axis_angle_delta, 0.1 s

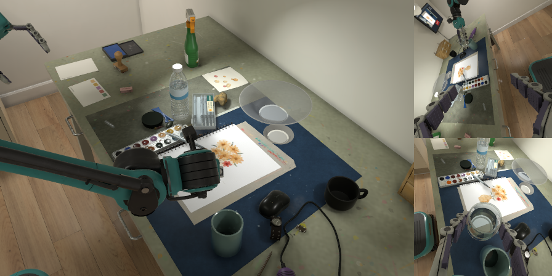R 712 -236 177, 33 56 -75, 86 -51 0, 66. L 466 207 311, 33 -72 -61, -92 -10 -38, 116. Camera 405 -768 868, 38 62 -69, 85 -53 0

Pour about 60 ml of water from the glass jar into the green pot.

right position: -0.3 -7.5 -0.1; rotation: -0.82 0.52 -0.22 6.7; gripper: 5.6
left position: 0.0 0.0 0.0; rotation: 0.70 -0.68 0.21 0.1
